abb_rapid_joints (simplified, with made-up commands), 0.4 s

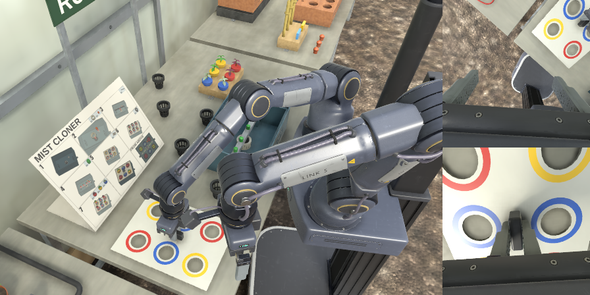R joints -40 92 -3 42 -14 60 64, 503 210 21, 0 0 -100, -27 -96 0, 16. L joints 4 -4 -19 106 -21 71 4, 320 401 325, 0 0 -100, 35 -94 0, 110. Torso joints 583. Base. Camera 312 792 1025, 7 -69 -72, -99 -13 3
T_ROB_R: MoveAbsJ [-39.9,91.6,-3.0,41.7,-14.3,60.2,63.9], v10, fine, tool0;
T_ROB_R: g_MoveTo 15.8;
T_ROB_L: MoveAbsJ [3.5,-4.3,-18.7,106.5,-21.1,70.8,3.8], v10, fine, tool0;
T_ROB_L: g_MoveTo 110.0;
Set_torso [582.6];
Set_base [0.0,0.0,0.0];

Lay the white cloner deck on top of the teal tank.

T_ROB_R: MoveAbsJ [-42.3,81.7,-4.3,51.4,-12.3,60.8,72.0], v200, fine, tool0;
T_ROB_R: g_MoveTo 0.0;
T_ROB_L: MoveAbsJ [3.5,-4.4,-18.7,106.5,-21.1,70.8,3.8], v10, fine, tool0;
Set_base [0.1,0.0,0.0];
